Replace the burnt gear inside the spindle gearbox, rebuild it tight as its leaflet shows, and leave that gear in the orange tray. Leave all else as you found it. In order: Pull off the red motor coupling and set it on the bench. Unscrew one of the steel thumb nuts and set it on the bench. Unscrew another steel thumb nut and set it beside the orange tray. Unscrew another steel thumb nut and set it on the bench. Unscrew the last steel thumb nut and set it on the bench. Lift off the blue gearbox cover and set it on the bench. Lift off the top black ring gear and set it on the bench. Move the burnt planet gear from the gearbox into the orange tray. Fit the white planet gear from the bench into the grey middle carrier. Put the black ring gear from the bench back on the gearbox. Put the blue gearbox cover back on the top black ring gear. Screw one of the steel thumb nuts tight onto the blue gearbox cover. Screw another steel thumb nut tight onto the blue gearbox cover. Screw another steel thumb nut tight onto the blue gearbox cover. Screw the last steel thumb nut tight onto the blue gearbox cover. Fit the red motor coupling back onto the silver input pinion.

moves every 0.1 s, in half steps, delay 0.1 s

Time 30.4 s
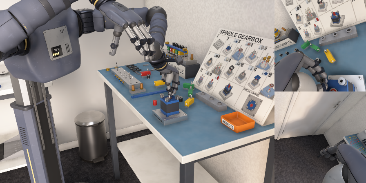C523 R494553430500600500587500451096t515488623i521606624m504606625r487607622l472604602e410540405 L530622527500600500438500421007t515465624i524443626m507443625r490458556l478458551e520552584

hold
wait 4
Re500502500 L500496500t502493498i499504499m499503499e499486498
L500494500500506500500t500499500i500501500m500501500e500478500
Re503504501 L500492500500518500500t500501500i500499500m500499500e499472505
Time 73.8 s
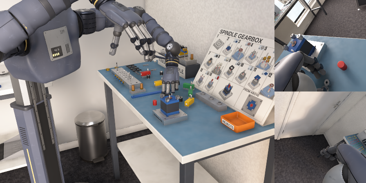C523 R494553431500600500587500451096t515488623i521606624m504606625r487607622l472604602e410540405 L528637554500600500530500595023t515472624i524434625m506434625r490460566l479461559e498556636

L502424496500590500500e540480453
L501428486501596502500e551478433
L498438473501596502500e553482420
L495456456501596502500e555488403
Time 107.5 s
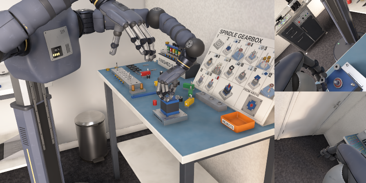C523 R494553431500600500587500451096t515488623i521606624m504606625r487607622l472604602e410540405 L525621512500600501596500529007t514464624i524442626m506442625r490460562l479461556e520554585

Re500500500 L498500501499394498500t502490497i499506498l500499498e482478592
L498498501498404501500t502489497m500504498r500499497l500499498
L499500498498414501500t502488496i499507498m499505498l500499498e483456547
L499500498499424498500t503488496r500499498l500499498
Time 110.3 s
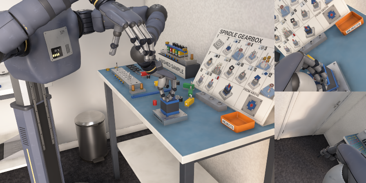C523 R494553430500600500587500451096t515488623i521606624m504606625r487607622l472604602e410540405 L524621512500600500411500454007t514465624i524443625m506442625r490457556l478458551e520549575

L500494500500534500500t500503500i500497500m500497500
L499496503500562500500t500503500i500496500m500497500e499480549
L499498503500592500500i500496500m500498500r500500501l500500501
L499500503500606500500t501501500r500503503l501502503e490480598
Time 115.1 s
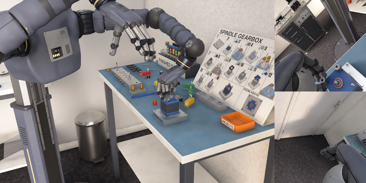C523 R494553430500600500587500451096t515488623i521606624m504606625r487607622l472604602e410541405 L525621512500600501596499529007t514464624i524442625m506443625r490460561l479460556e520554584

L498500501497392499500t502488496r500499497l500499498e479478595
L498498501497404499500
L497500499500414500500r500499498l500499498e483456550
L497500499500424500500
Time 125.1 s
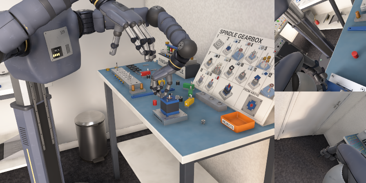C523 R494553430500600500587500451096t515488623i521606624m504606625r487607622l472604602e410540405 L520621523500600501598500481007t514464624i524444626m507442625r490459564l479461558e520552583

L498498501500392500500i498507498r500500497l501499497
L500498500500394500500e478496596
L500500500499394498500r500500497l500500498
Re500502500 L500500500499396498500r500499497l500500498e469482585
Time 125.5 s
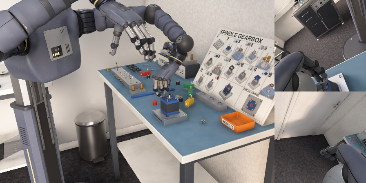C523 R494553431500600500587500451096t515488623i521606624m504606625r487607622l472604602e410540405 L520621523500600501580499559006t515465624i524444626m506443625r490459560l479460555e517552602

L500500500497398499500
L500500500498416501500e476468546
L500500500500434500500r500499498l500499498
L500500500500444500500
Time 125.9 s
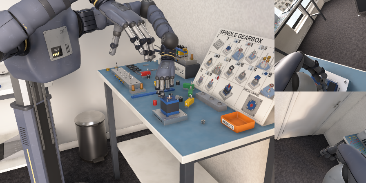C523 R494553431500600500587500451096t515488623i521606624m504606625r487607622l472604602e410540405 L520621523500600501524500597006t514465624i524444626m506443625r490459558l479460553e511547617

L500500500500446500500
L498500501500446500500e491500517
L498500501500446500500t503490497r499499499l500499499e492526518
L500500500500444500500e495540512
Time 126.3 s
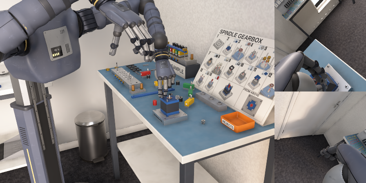C523 R494553430500600500587500451096t515488623i521606624m504606625r487607622l472604602e410540405 L520621523500600500483500599006t514465624i524444626m506443625r490458556l478459551e509543620

L500500500502440499500
L498500501503430501500
L500500500500422500500
L500500500500412500500
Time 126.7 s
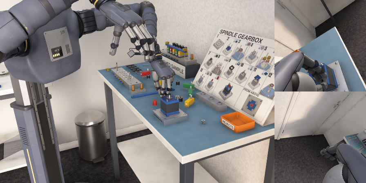C523 R494553430500600500587500451096t515488623i521606624m504606625r487607622l472604602e410540405 L520621523499600501438499579006t515465624i524444626m506443625r490457555l478458551e509549621

L500500500502400499500e539516419
L499500498502394499500
L499500498502392499500e536514391
L500500500503392501500
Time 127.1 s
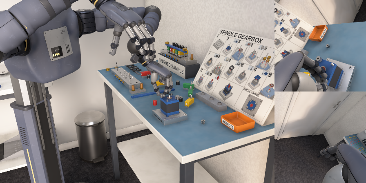C523 R494553430500600500587500451096t515488623i521606624m504606625r487607622l472604602e410540405 L520621523499600499401500515006t515465624i524444626m506443625r490457555l478458551e516554606

L499500498503392501500e519506394
L499500498504408500500e513480407
L500500500504436500500e507472436
Re497496499 L500500500503464501500e500480465
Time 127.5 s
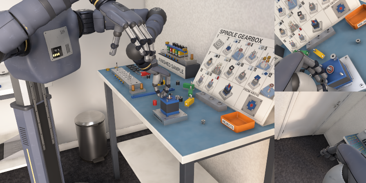C523 R494553430500600500587500451096t515488623i521606624m504606625r487607622l472604602e410540405 L520621523500600499416500446006t515465624i524444626m506443625r490457555l478458551e520554585

hold
L500498500501496502500
L500500500
hold
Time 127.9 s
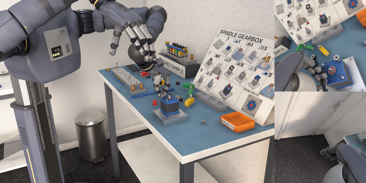C523 R494553431500600500587500451096t515488623i521606624m504606625r487607622l472604602e410540405 L520621523500600500422500437006t515465624i524444626m506444625r490457555l478458551e520551581

L498498501t501495499i499504499m500502499
L500496500500504500500t500501500i500501500m500501500e499488498
L500496500500512500500t500502500i500499500m500499500e499472503
L498494501500524500500t500502500i500497500m500497500e499466510
L500494500500550500500t500503500i500496500m500496500
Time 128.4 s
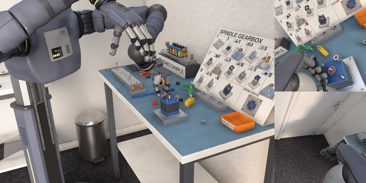C523 R494553430500600500587500451096t515488623i521606624m504606625r487607622l472604602e410540405 L520621523500600500420500440009t515467624i524443626m505443626r490457555l478458551e520549580

L498498501501582502500t500502500
L499500503500602500500t501500500i500496500m500497500r500501502l500501501
L499500503498608501500i500497499r500501504l500501503
L499498503498608501500t501500500r500502507l501502506
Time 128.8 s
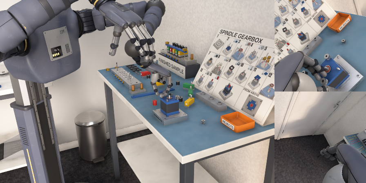C523 R494553430500600500587500451096t515488623i521606624m504606625r487607622l472604602e410540405 L520620523500600501400500492015t515469624i524439626m506439626r490458556l478459551e519544593

L499498503498608501500t500501500m501499500l501500504e462494610
L500498500497602499500r500500502l501500502
L500500500497592499500r500500502l500500502e469484562
L500500500498582501500
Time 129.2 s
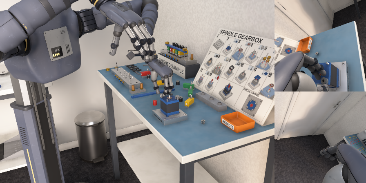C523 R494553431500600500587500451096t515488623i521606624m504606625r487607622l472604602e410540405 L520620523500600501425499567017t515469624i524437625m506437626r490459562l478460556e512543615

L502498499498570501500r500500502
L502498499498556501500i500501500r500500502l501500502
L503498501498550501500e499480494
L503500501500548500500e502506499
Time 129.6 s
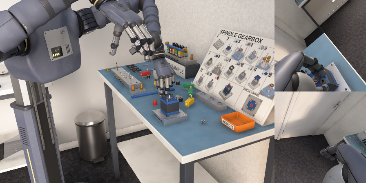C523 R494553430500600500587500451096t515488623i521606624m504606625r487607622l472604602e410540405 L519620523500600501471499596018t515469624i524437625m507437626r490459565l478460558e509537618

L503500501500550500500r500500501l500501501e503532505
L501500502498556501500
L500500500498560501500
L500500500500562500500
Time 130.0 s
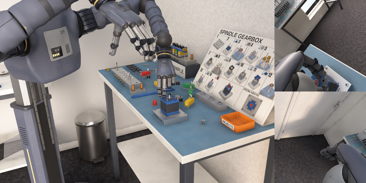C523 R494553430500600500587500451096t515488623i521606624m504606625r487607622l472604602e410540405 L520620523500600501509499600017t515469624i524438625m507437626r490460566l478461560e510542619

L499500498500576500500
L499500498500592500500
L501500497498602501500e532516421
Re499504498 L502500499498608501500
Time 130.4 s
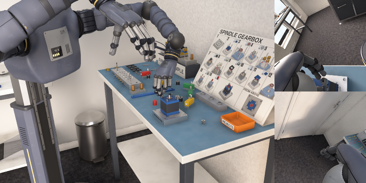C523 R494553430500600500587500451096t515488623i521606624m504606625r487607622l472604602e410540405 L520620523500600501562499578017t515469624i524438625m507437626r490460566l478461560e514549611

L499500498500608500500
L499502498502608499500e520506403
L502502499502610499500e512492402
L501504502501610497500
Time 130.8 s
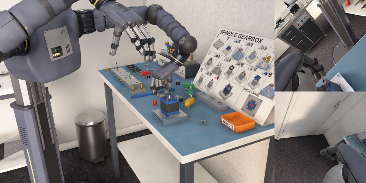C523 R494553430500600500587500451096t515488623i521606624m504606625r487607622l472604602e410540405 L520620523499600499600501508017t515469624i524438625m507437626r490460566l478461560e519551591

L500502500501608497500e502494427
L500502500501606497500
L501504502502586499500e497488455
L503506501502558499500
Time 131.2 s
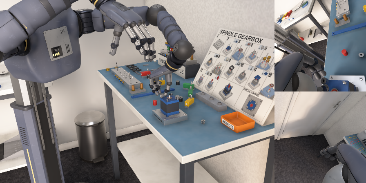C523 R494553430500600500587500451096t515488623i521606624m504606625r487607622l472604602e410540405 L520621523499600499574500432017t515469624i524438625m507437626r490460566l478461560e520550575

L503502501501532497500
hold
L500500500
hold
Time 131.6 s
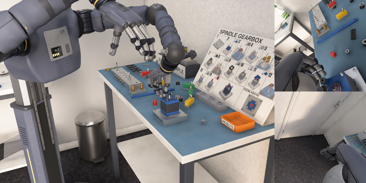C523 R494553430500600500587500451096t515488623i521606624m504606625r487607622l472604602e410540405 L520621523499600500552500414017t515469624i524438625m507437626r490460566l478461560e520548572

Lt500499500i500501500m500502499
Lt500496500i500504500m500506499
L500500500500496500500i500504500m500505500
L501500502500488500500t500496500i500505500m500504500
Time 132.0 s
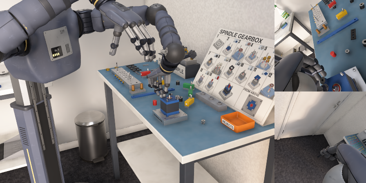C523 R494553430500600500587500451096t515488623i521606624m504606625r487607622l472604602e410540405 L520621523500600500552500415012t515467624i524440625m507440625r490460566l478461560e520548572

L501500502500478500500t500496500i500505500m500499500
L500500500500450500500t500501500i500505500e502504515
L500502500500414500500t500497499i499501499m500503499
L501500502500396500500t501493498i498502499m500505499r500500497l501499498e502512559
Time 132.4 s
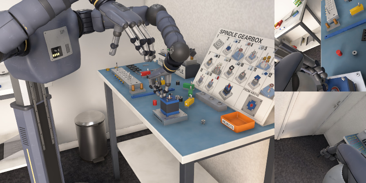C523 R494553430500600500587500451096t515488623i521606624m504606625r487607622l472604602e410540405 L520621523500600500575500434010t515466625i525443626m507440625r490460566l478461560e520549574

L501500502500392500500t501494498m500504499
L500500500500392500500t501494498i499503499r500500497l501500497e493502583
L498500501500392500500t501493498i499504498m499504498r500500497l500500498
Re500500500 L500500500499392498500t501492498i499505498l500500498e480494597
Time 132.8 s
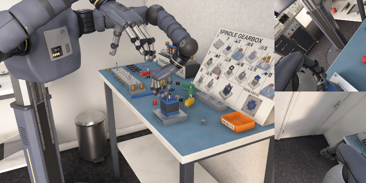C523 R494553431500600500587500451096t515488623i521606624m504606625r487607622l472604602e410540405 L520622523500600501599500511008t515465624i524443626m507442625r490460563l479461557e520551589

L500500500499392498500i499504499r500500497l501500498
L500498500500392500500t501493498m500503499l501499498e471486589
L500500500498394501500r500499497l500499498
L500500500497408499500e471474561
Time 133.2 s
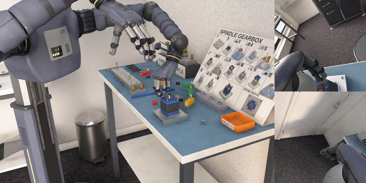C523 R494553431500600500587500451096t515488623i521606624m504606625r487607622l472604602e410540405 L520621523500600501559499581007t515465624i524442626m506442625r490460560l479460554e515549609

L500500500499428498500t501492498i499505498m500504499r500499497l500500498
L502500499500440500500t501491497m500505498l500499498e487466517
L502500499500442500500t501490497i499506498r500499498
L500500500500446500500t500493498i499504499m500503499l500499499e493472504
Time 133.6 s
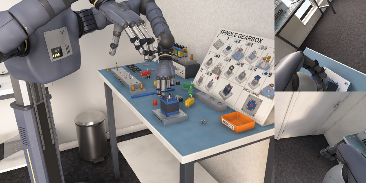C523 R494553430500600500587500451096t515488623i521606624m504606625r487607622l472604602e410540405 L520622523500600501509499600007t515465624i524443625m506443625r490459557l478459552e510543618

L498500501500448500500t500492498r500499499e494500510
L500500500501448502500t500493498e497524511
L500500500500448500500i499504498
L500500500500444500500t502491497m500504498
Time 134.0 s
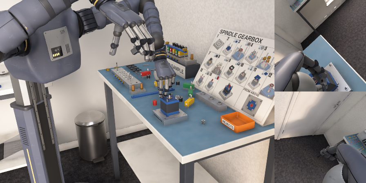C523 R494553430500600500587500451096t515488623i521606624m504606625r487607622l472604602e410540405 L520621523499600501469499595007t514465624i524443626m506442625r490458556l478458551e509542620

L500500500502432499500i499505498m500505498
L500500500502424499500t502490497
L500500500500412500500t501491497i499506498e527514447
L502500499500398500500
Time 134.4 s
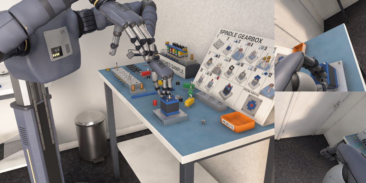C523 R494553430500600500587500451096t515488623i521606624m504606625r487607622l472604602e410540405 L520621523499600501425499566007t515464624i524442625m506442625r490458556l478458551e511547618

L501500497502392499500e540510398
L501500497502390499500
L502500499502390499500e523516389
L500500500502392499500e516516400
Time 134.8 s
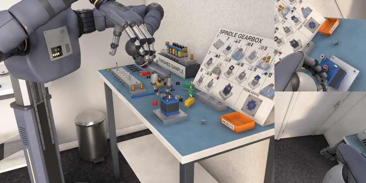C523 R494553430500600500587500451096t515488623i521606624m504606625r487607622l472604602e410540405 L520621523500600499400500491007t515465624i524444625m506443625r490458556l478458551e518550598

Re501498502 L500500500503412501500e507500422
L500500500503442501500e503484450
L500498500501470502500
hold
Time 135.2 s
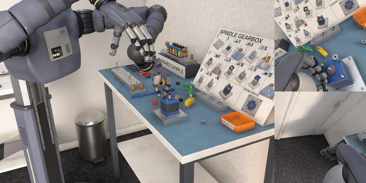C523 R494553430500600500587500451096t515488623i521606624m504606625r487607622l472604602e410540405 L520621523500600500421500439007t515465624i524444625m506443625r490458556l478458551e520550581

L500500500500498500500
hold
Li499504499
L500498500t501496499i500502499m500502499
L500496500500504500500t500501500i500499500m500499500
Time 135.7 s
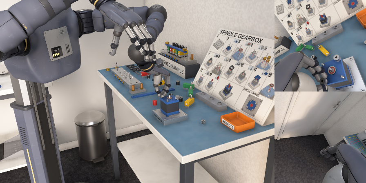C523 R494553430500600500587500451096t515488623i521606624m504606625r487607622l472604602e410540405 L520621523500600500422500437007t515465624i524443625m506443625r490458556l478458551e520550580

L500496500500514500500t500502500i500498500m500498500e500488507
L500494500500528500500t500503500i500497500m500497500
L498496501501556502500
L499498503499588503500t500501500i500498500e492478570
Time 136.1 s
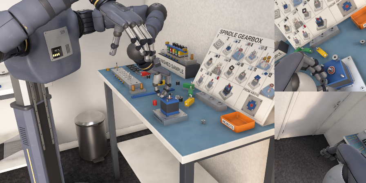C523 R494553430500600500587500451096t515488623i521606624m504606625r487607622l472604602e410540405 L520621523500600500415500447012t514468624i524441625m506440626r490458556l478458551e520548582

L499500503498604501500
L499498503497608499500i500498500m500498500r500501502l500501501e477480604
L499498503498608501500r500501504l501502503
L498500501498608501500l501503504
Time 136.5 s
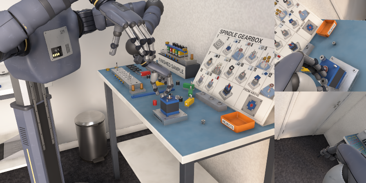C523 R494553431500600500587500451096t515488623i521606624m504606625r487607622l472604602e410540405 L520620523500600500401500517015t515469624i524439625m506438626r490458556l478459551e517544600

L498500501497600499500r500501506l501501505e463492584
L501500502498588501500e472476551
L500500500498580501500t500501500r500501505l500500503
L502498499498566501500r500500502e490466506
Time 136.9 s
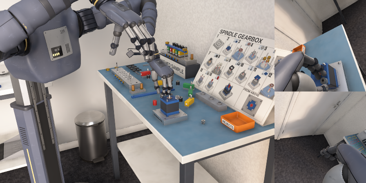C523 R494553431500600500587500451096t515488623i521606624m504606625r487607622l472604602e410540405 L519621523500600501440499580016t515469624i524438625m506437626r490460563l479461557e510541617

L502498499498552501500r500500502l500500502
L503498501498546501500i499499500
L503500501500544500500e502504499
L502500499500546500500e503536510
